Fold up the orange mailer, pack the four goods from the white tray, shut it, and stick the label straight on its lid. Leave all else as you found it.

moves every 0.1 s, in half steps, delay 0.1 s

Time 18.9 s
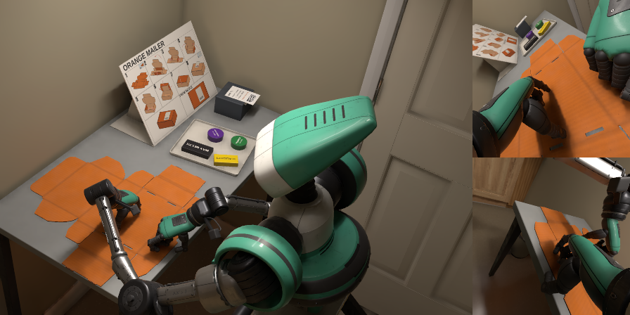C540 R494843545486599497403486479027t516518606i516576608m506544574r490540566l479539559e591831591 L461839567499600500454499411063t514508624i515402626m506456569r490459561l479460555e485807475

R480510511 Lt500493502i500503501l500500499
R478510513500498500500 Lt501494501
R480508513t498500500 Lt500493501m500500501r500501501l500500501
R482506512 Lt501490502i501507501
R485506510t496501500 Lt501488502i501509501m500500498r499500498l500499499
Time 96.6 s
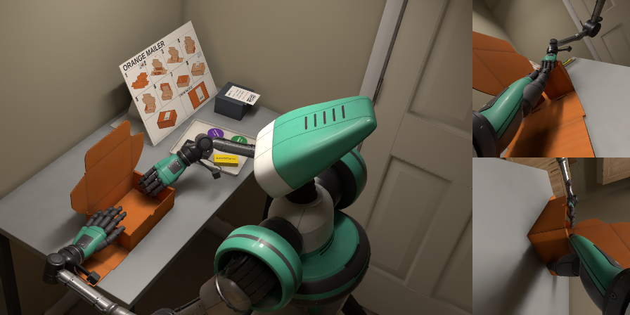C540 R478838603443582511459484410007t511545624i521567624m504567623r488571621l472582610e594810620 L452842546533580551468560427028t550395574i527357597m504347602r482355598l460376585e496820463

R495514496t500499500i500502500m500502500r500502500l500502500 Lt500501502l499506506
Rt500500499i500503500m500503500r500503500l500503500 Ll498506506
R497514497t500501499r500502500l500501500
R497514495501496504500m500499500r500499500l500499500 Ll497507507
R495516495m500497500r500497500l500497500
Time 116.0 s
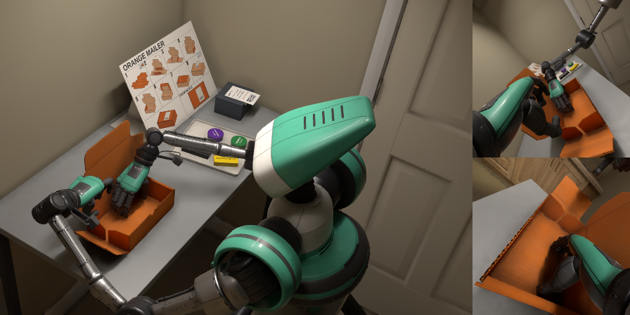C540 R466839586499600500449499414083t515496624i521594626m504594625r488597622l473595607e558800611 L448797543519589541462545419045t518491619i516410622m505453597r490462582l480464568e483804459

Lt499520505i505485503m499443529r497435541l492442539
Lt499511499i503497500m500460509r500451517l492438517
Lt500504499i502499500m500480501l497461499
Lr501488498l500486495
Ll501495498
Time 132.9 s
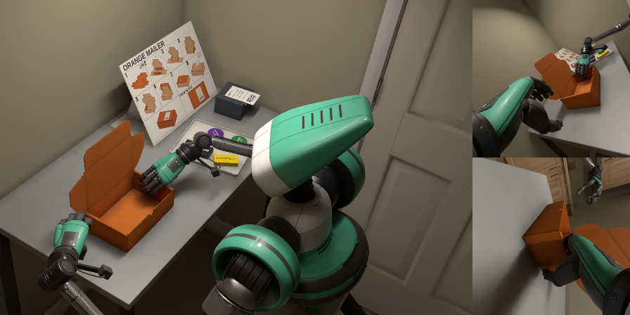C540 R477835602441580510462483409024t515528624i521567625m504567625r488568622l473570609e594811619 L442801514500582557499557418057t514489624i521417625m504417625r488416621l473414609e504816432

L504496499
R502498499
hold
hold
R500512500
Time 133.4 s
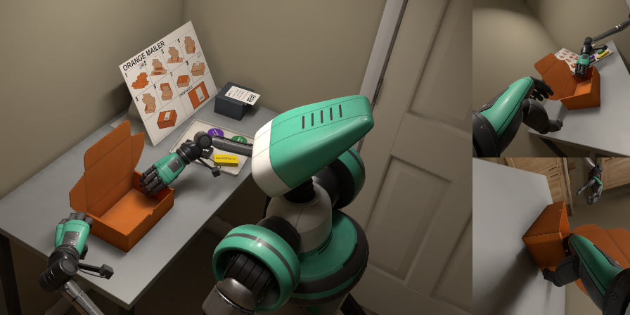C540 R478835601441580510462483409024t515528624i521567625m504567625r488568622l473570609e594810619 L443801514500582557500557418057t514489624i521417625m504417625r488416621l473414609e504816432

R498522499498502499500
R498522499
R498518499
R500522500
R500528500
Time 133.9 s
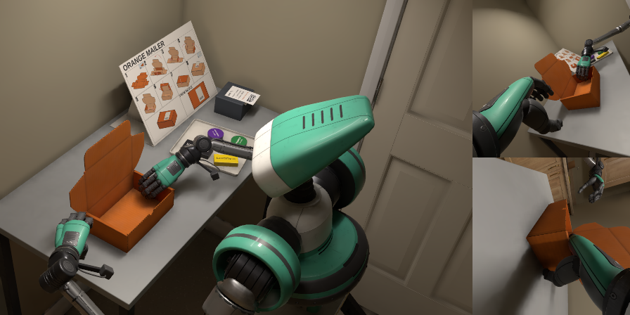C540 R477838601441580509461482410024t515528624i521567625m504567625r488568622l473570609e594812618 L443800513500582557499557418057t514489624i521417625m504417625r488416621l473414609e504816432

R498534499
R498540501
R499540502
hold
Rt501499500
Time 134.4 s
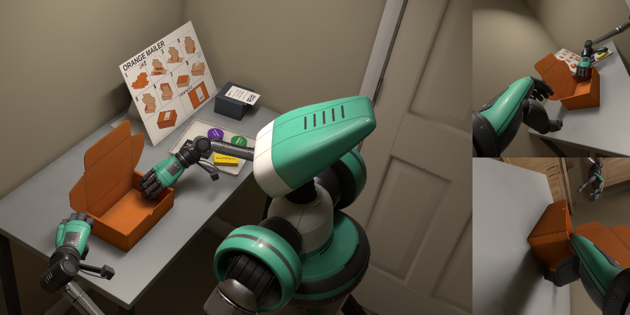C540 R477839600443581508461481410024t514528624i521567625m504567625r488568622l473570609e593812618 L443801513500582557499557418057t514489624i521417625m504417625r488416621l473414609e504816432

Rt502498501
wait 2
R499520504t503490501i500507500m500506500r500506500l500506500
R501504504t503482500i500512500m500512500r500511500l500511500
R501484504505500504500t504474499i500516500m500516500r500512500l500516500
R503466503504502499500t504475499i500513500m500513500r500512500l500513500
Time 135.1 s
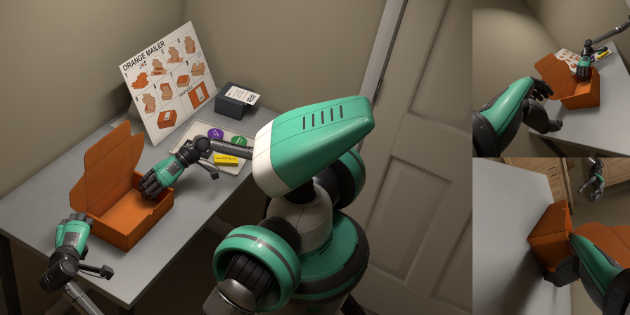C540 R477838601443582509461482410042t515518624i521575625m504575625r488575622l473578610e593811619 L443801513501582557500557418057t514489624i521417625m504417625r488416621l473414609e504816432

R502446501502504486500t501487499r500509500
R501438498497506472500t498501500
R496436499492506462500t497507501l500501500
R498438499487506457500t498507501l500499500
R509438498485512458500e447454512
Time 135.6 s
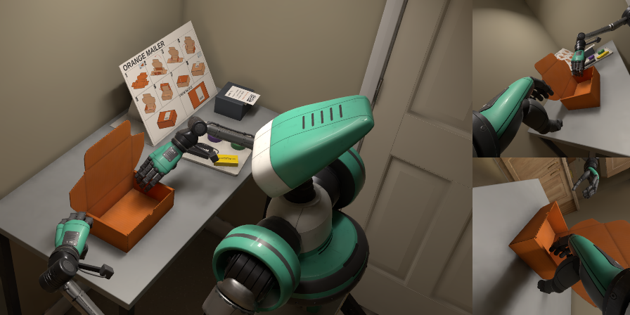C540 R478823601464593508454489412065t515505624i521585625m504585625r488586622l473589609e581802622 L443801513500582557499557418057t514489624i521417625m504417625r488416621l473414609e504816432

R523442498483522464500
R540448499484534475500l499503499
R552456500486540484500l500500499
R556460501485544487500
R552464500487542488500
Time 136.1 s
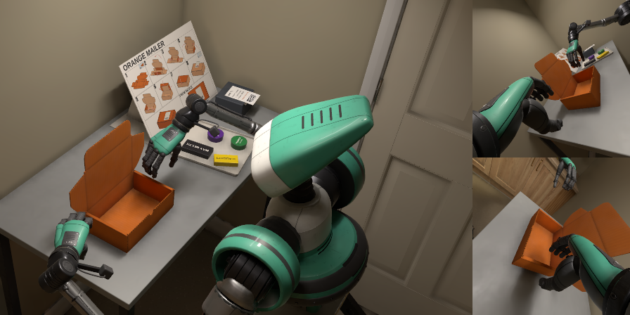C540 R488809600489599499429491430063t515508625i521585625m504585625r488586622l474583611e586796627 L443801513501582557499557418057t514489624i521417625m504417625r488416621l473414609e504816432

R532478498492526492500l498506498
Rl498507498
hold
hold
hold
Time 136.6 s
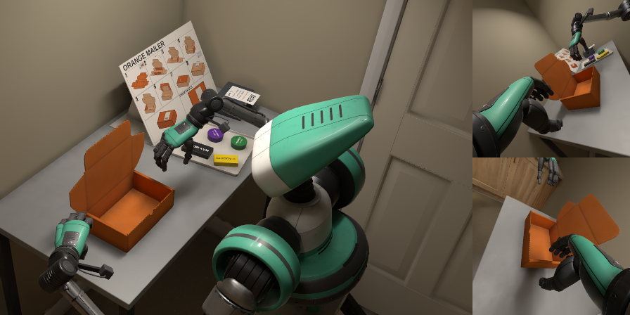C540 R494805600493600495418491443062t515508625i521585625m504585625r488586622l473584611e590795628 L442801513501582557500557418057t514489624i521417625m504417625r488416621l473414609e504816432

Rt500498500i500503501m500502500r500499499
Rt500492500i501510501m500507501r500483495l500496500
Rt500485500i502513501m501514501r501463479l504471495
Rt500483498i502516498m502517500r502457456l506455473
Rt500487498m502514499r502473452l505463451
Rr501491470l501485457
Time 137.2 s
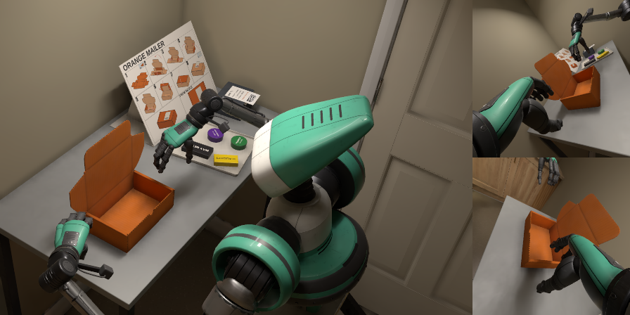C540 R494805600493600495418491443095t515492624i523602625m506601626r489543589l479544596e589795628 L443801514501582557500557418057t514489624i521417625m504417625r488416621l473414609e504816432

Rl499501476
Rr500500498l500501494
R504502509500498500500t500503501i501499500m500497500r500500496l501501497
R513510549504486501500t500508501i501493500m500491500
R524520592508474502500t500511501i500490500m500487500
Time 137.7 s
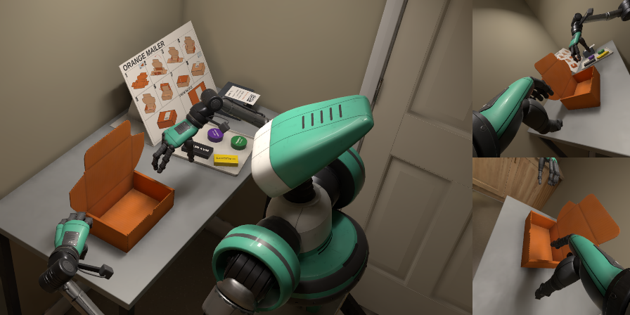C540 R494806602493600495420492441096t515489623i523600626m506604625r490540568l479539561e591794629 L443801513501582557500557418057t514489624i521417625m504417625r488416621l473414609e504816432

R531524612510470503500t500512500m500489500
R531526614510468503500t500505500i500499499m500495500
R531526612509468505500t500504501i501500500m500498500
R529524612511468505500t500501500i500499500m500499500
R531524614511468505500
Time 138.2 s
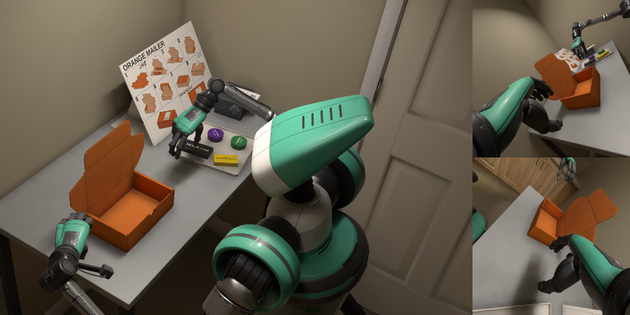C540 R503813632490599501440495420077t515501625i524593626m506592625r490540566l479539560e593792630 L443801514500582557500557418057t514489624i521417625m504417625r488416621l473414609e504816432

R531524614511468505500
R531526614511468505500
R529524606509470505500
R517514565508482502500
hold
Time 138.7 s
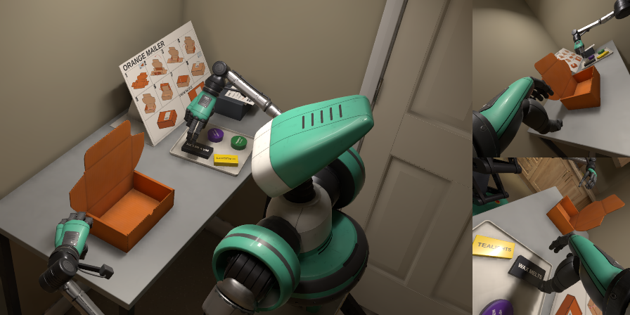C540 R511820662483599504465498406075t515502624i523591626m506592625r490540566l479539560e584786631 L443801514500582557500557418057t514489624i521417625m504417625r488416621l473414609e504816432

hold
hold
R503528503
R506556508500502500500
R506560508
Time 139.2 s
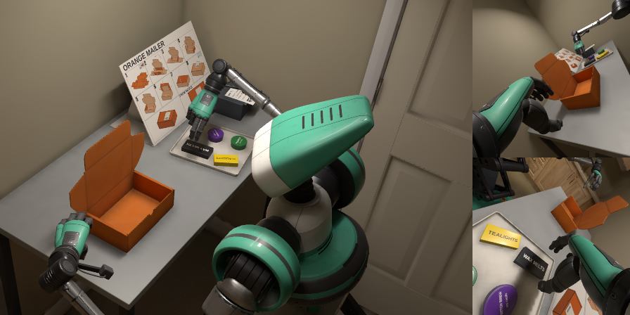C540 R512824663484599506466500406075t515502624i523591626m506592625r490540566l479539560e584787630 L443801513500582557499557418057t514489624i521417625m504417625r488416621l473414609e504816432

R505550505
R502540501
R500534500
R500530500
R500530500
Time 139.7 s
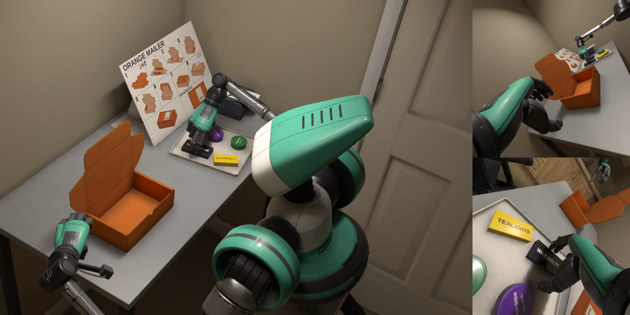C540 R513836664484599506466500406075t515502624i523592626m506592625r490540566l479539560e584791629 L443801513500582557500557418057t514489624i521417625m504417625r488416621l473414609e504816432

R500518500
hold
hold
Ri501500500
Rt500504500i501497500m500497500
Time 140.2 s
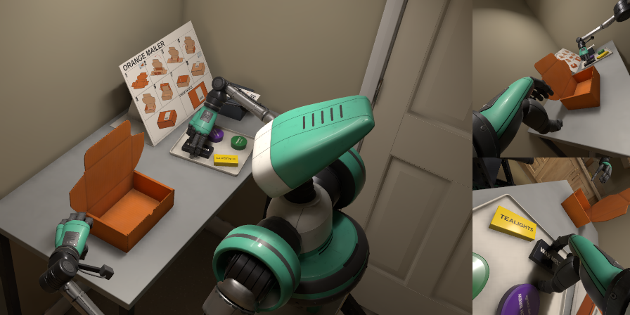C540 R513838664483598505466498406075t515502624i523591625m506592625r490540566l479539560e583791629 L443801513500582557499557418057t514489624i521417625m504417625r488416621l473414609e504816432

R497504495t500506500i501495500m500495500
R497498489t500506500i501494500m500495500e513500504
R498498491t500506500i501494500m500495500
Rt500506500i500494500m500495500
Rt500505500i500494500m500495500
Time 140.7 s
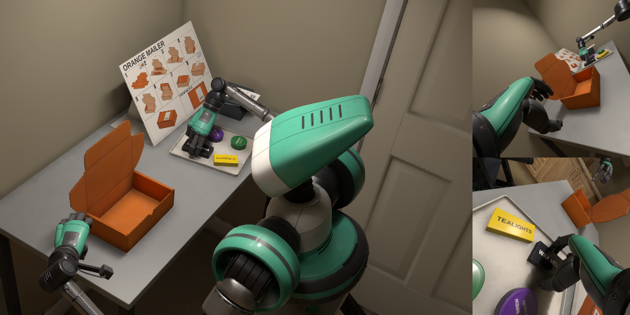C540 R512838662484599505466499406062t515509624i524585625m506585625r490540566l479539560e585791629 L443801514501582557500557418057t514489624i521417625m504417625r488416621l473414609e504816432

Rt500505500i500495500m500495500
Rt500504500i500495500m500495500
Rt500504500i500495500m500495500
Rt500504500i500495500m500495500
Rt500504500i500495500m500499500
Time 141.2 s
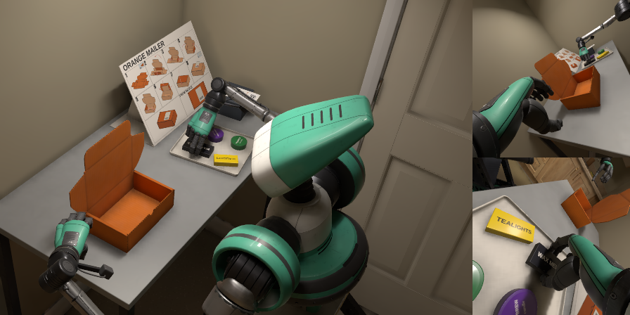C540 R512838662484599506466500406049t515515624i524579625m506578625r490540566l479539560e585791629 L443801513500582557499557418057t514489624i521417625m504417625r488416621l473414609e504816432

R500498500t500499500i500499500m500501500
R500490500t501509499i500496500m500495499r500500499l500500499
R500478500t501519497i499492499m500490498r500500497l500500497
R500462500t502527494i499488498m500487496
R502450501i499488498r500500497l501500497
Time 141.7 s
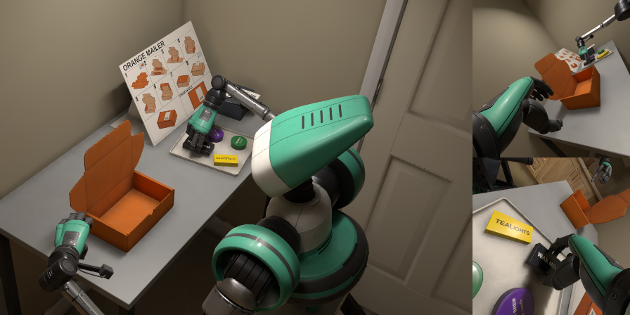C540 R512833662484598506466500406045t515517624i524577625m506577625r490540564l479539557e586790630 L443801514501582557500557418057t514489624i521417625m504417625r488416621l473414609e504816432

R502442501t502526494i499486497m499486496r500500497l501501497
R500442500i499486498
R501462498r500500497l500501498
R501486498m500487497r500501497l500500498
hold
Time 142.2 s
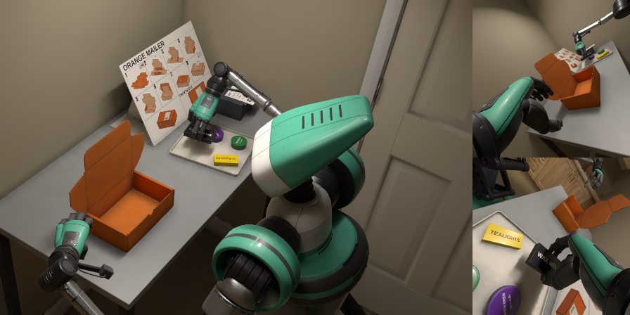C540 R512822662484598506466500406044t515517624i524576625m506576625r490540560l479540554e585787631 L443801513500582557499557418057t514489624i521417625m504417625r488416621l473414609e504816432

Rr500501497l500501498
R498498491500502500500
R485490450500504500500
R471484403500508500500r500501499l500501499
R467482381500508500500e534522497
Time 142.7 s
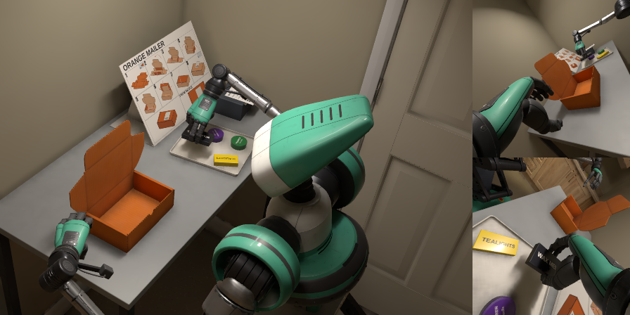C540 R509821652484598507463500407044t515517624i524576625m507576625r490541557l478541552e589790630 L443801514501582557500557418057t514489624i521417625m504417625r488416621l473414609e504816432

R466480376498508499500
R465480378498510499500r500501499
R463480380498510501500
R460480381498508501500 L500500500
R456484382498508499500
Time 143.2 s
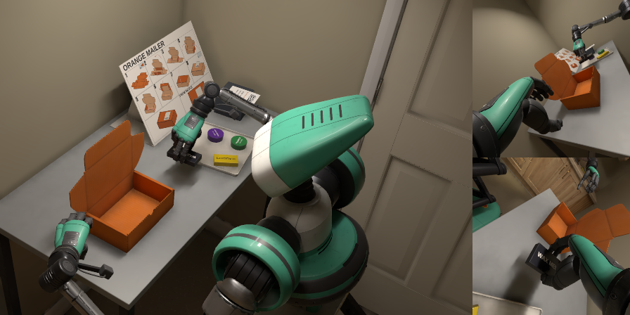C540 R498815619485599508455500411044t515517624i524576625m507576625r490542556l478542551e590795628 L443801514501582557499557418057t514489624i521417625m504417625r488416621l473414609e504816432

R446486394500508500500
R439490406499506502500
R432494417
R426496423499502502500
R423496425500502500500
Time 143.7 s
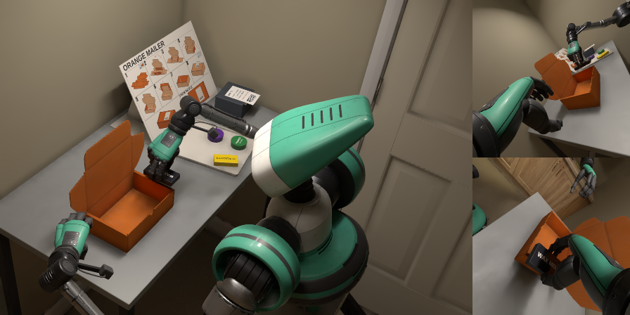C540 R481814594485599508451500413044t515517624i524576625m507576625r490542556l478542551e572797622 L443801514500582557499557418057t514489624i521417625m504417625r488416621l473414609e504816432

R428498430500502500500
R454498456499502502500e460490481
hold
hold
hold
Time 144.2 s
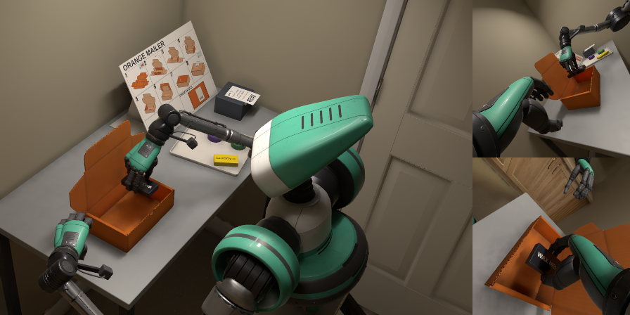C540 R470813584485599508449500414044t515517624i524576625m507576625r490542556l478542551e562796617 L443801514500582557499557418057t514489624i521417625m504417625r488416621l473414609e504816432

hold
hold
R497528503
R496554507
R495566509500498500500
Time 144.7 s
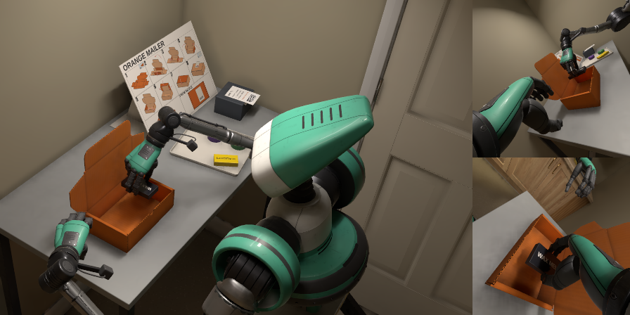C540 R470819585485599508450500414044t515517624i524576625m507576625r490542556l478542551e563798617 L443801513500582557500557418057t514489624i521417625m504417625r488416621l473414609e504816432

R496562507
R495552503
R498542501
R499534502
R500530500
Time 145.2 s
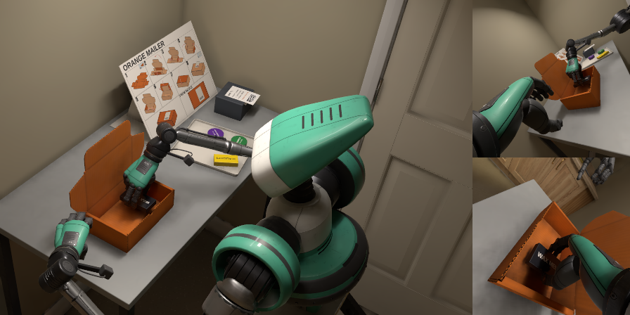C540 R469833586485599508450500413044t515517624i524576625m507576625r490542556l478542551e565803615 L443801514501582557500557418057t514489624i521417625m504417625r488416621l473414609e504816432

R500526500
R500524500
R500514500
hold
hold
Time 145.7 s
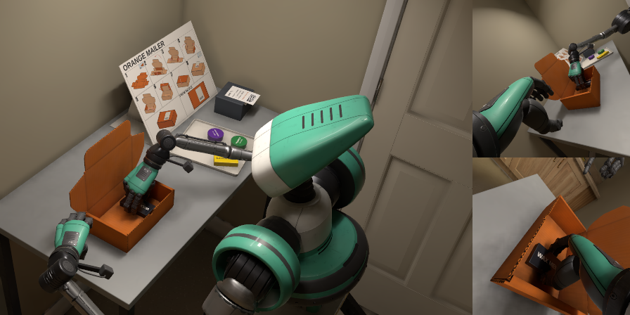C540 R469838586485599508450500413044t515517624i524576625m507576625r490542556l478542551e566804614 L443801514500582557499557418057t514489624i521417625m504417625r488416621l473414609e504816432

R500506500
R500508500
R500510500
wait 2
Rt501514498i499494499m500494499
Rt500501500i500500501m500499500
Rt500499500i500501500m500501500
Rt500499500i500502500m500502500
Rt500499500i500504500m500503500
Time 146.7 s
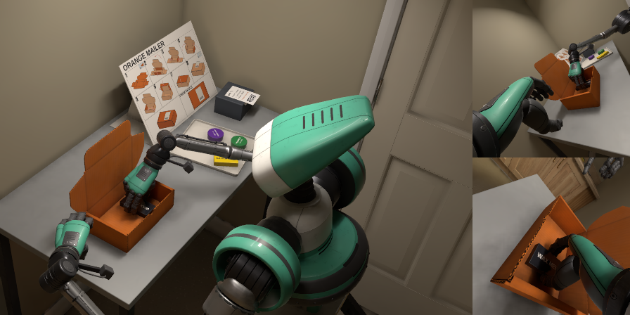C540 R469838586485598508450499413048t515514624i524576625m507578625r490542556l478542551e566805614 L443801513500582557499557418057t514489624i521417625m504417625r488416621l473414609e504816432

Rt500499500i500505500m500503500
Rt500493500i500511500m500507500r500500503l501498502
Rt501493500i500513500r500499504l500499503
R500508500t501493500i500514501r500497505l501498506
Ri501512500r500499506
Rt500499500i501510500l500500503
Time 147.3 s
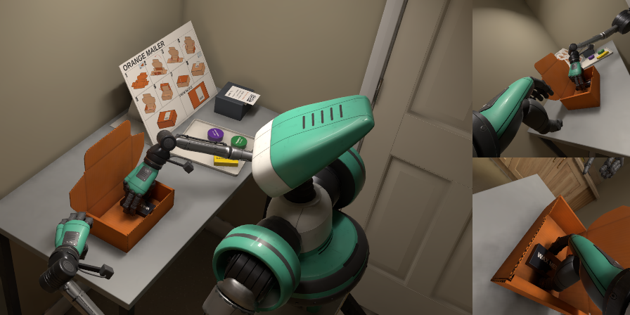C540 R469838586485598508450499413063t515506624i523584625m507585625r490540561l479540556e566805614 L443801514500582557499557418057t514489624i521417625m504417625r488416621l473414609e504816432

Rt500502500i501509500r500501503l500500502
Ri501506500r500500502l500500502
Ri501501500m500499500
R501488498t500508500i500496500m500496499
R501450498t500513499i500492500m500494499r500500497l500500497
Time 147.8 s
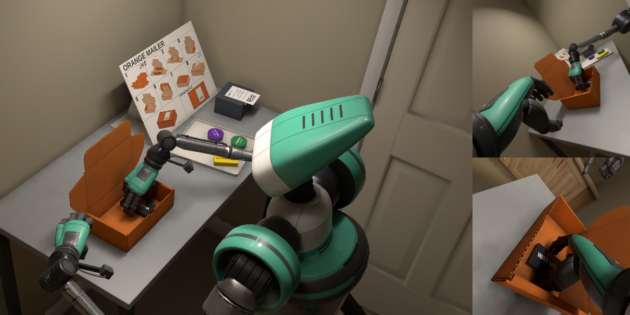C540 R469838586485599508450499413063t515508624i524589625m507584625r490540565l479540559e566804614 L443801514500582557500557418057t514489624i521417625m504417625r488416621l473414609e504816432

R500416500t500514499i500491500m500494499l501500497
R504408501t500495500i501500500m500504501r500500501l500500501
R519418514500508500500i500503500r500500502l500499502
R546434538499524498500l500500502
R570456561497540497500r500500501l500500501
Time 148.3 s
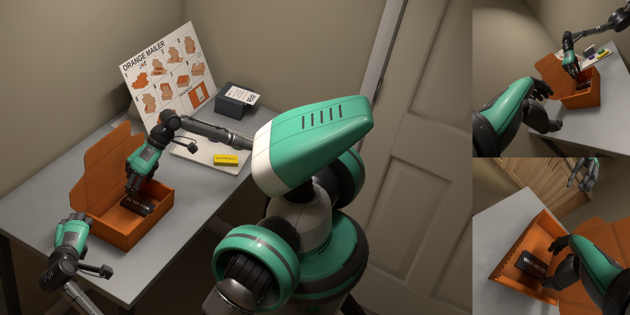C540 R474816590486599509443500418061t515510624i524585625m507585626r490540565l479539559e567798619 L442801513501582557500557418057t514489624i521417625m504417625r488416621l473414609e504816432

R586478573497552497500
R589492576497560497500
R585498575495566496500e617482534
R575502573495570496500
R565506566495572496500
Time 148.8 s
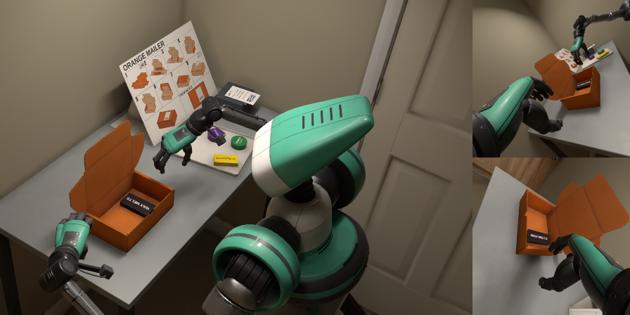C540 R497813610494599512407499462062t515508624i523585625m507585626r490540566l478539559e597795629 L443801514501582557499557418057t514489624i521417625m504417625r488416621l473414609e504816432

R556508559494572498500
R551508556494572498500
R549508555494572498500
R547510555494572500500
R547510555494572500500
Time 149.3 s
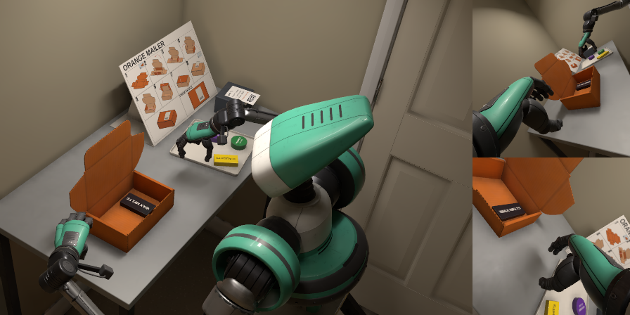C540 R511815626501600508404499529062t515508624i523585625m507585626r490540566l478539559e615787630 L443801514501582557500557418057t514489624i521417625m504417625r488416621l473414609e504816432

R547510555496572501500
R547510555496572501500
R550510553496572501500
R550510553496574501500
R549510555497574503500
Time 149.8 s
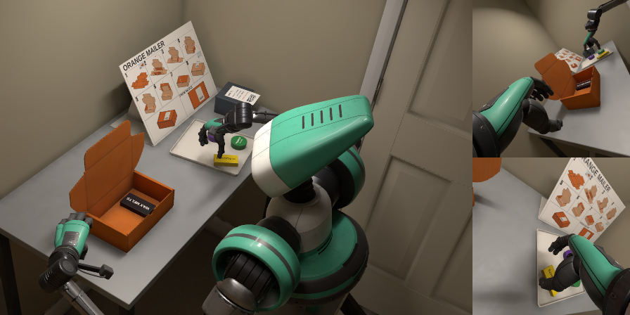C540 R525818640502600502445499583062t515508624i523585625m507585626r490540566l478539559e621782630 L443801514501582557499557418057t514489624i521417625m504417625r488416621l473414609e504816432

R549510555497572503500
R551510556498572501500
R538508542498556501500
R517504519498528499500
R505502504
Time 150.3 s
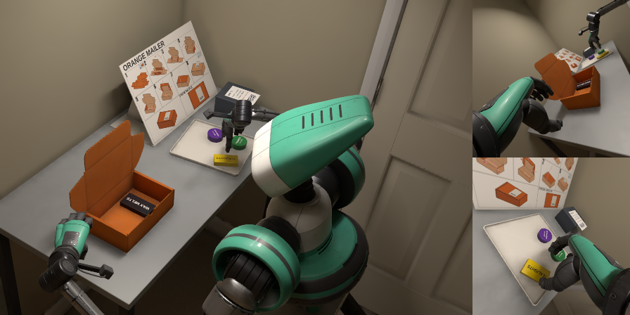C540 R535820652499600500494500600062t515508624i523585625m507585626r490540566l478539559e621784630 L443801514500582557499557418057t514489624i521417625m504417625r488416621l473414609e504816432

hold
hold
R505528497500502500500t500498500i500502500m500502500
R511556497500504500500
R511562497
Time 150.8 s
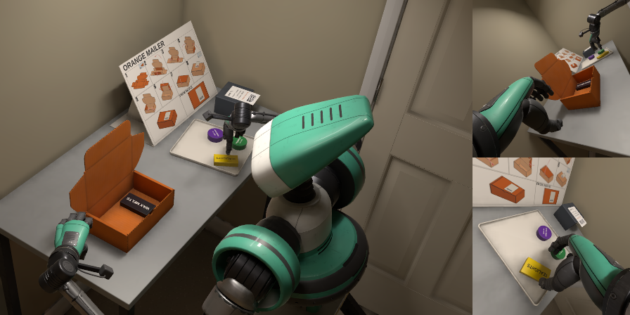C540 R536826651500600500496500600065t515507624i523586625m507587626r490540566l478539559e623784629 L443801514501582557499557418057t514489624i521417625m504417625r488416621l473414609e504816432

R509552498500502500500e507496498
R504542499e504500499
R502534499
R501532498
R500530500
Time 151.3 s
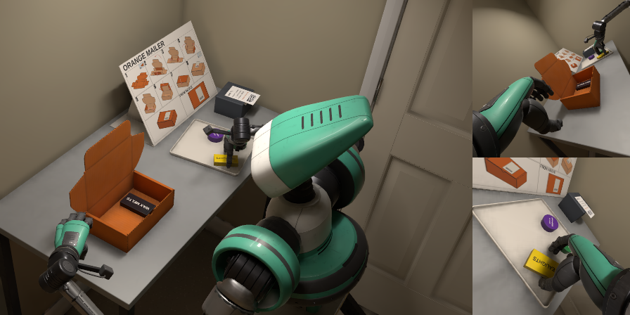C540 R537837651500600500497500600065t515507624i523587625m507587625r490540566l478539559e624785628 L443801514501582557500557418057t514489624i521417625m504417625r488416621l473414609e504816432

R500518500
hold
R501518498
Rm500502501
R501516496t500504500i500497500m500498501
R502512494t500506500i500495500m500495501
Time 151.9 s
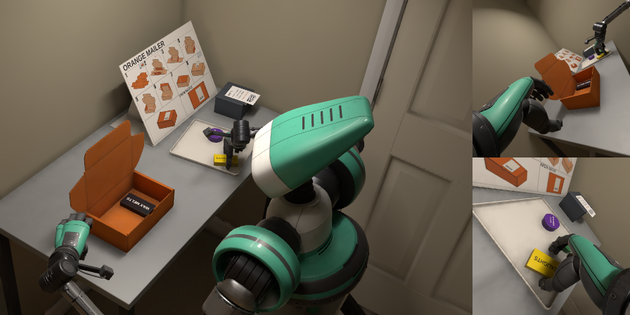C540 R537838651500600501497499600065t515507624i523587625m506586625r490540566l478539559e624786628 L443801513500582557499557418057t514489624i521417625m504417625r488416621l473414609e504816432

R502508492
R501502490t500506500i500495500m500495500
R501498490t500505500i500495500m500495500
Rt499505500i500495500m500495500
R501498498i500495500m500495500
